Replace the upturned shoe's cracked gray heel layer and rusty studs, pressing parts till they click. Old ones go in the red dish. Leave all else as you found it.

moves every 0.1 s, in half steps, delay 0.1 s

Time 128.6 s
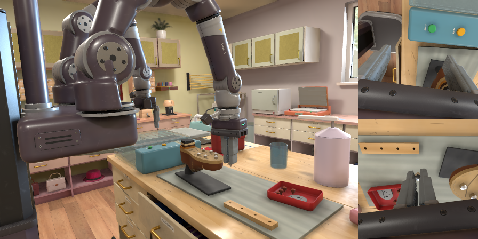C508 R531561431501600499430502571010e504442412 L461548505500600500588500547094e440426487

R446482595503520504500
R444494597502522502500
R444498597502522502500
R444498595502520502500
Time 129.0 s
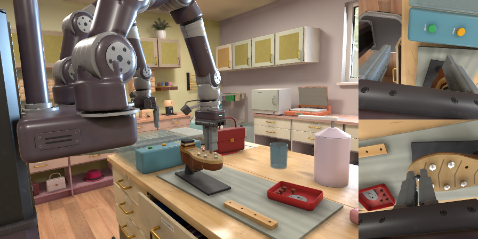C508 R520559452500600499442501581010e495443423 L461548506501600500588500547094e440426487

R447500588502518502500
R458504566502514502500
R474506542502510502500
R488504519502506500500
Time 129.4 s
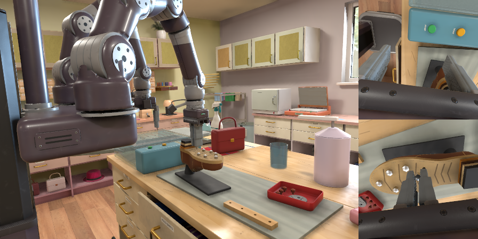C508 R511560467500600499451501587010e490446431 L461548506501600500588500547094e440426487

hold
R499500496
hold
hold
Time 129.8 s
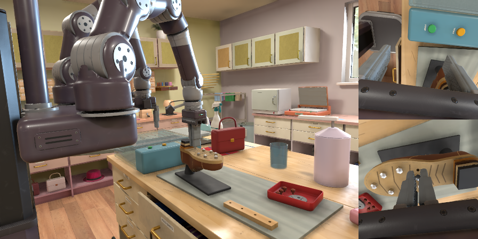C508 R510560468500600500452501588010e490446431 L461548506501600500588500547094e440426488

hold
hold
R501498496
hold
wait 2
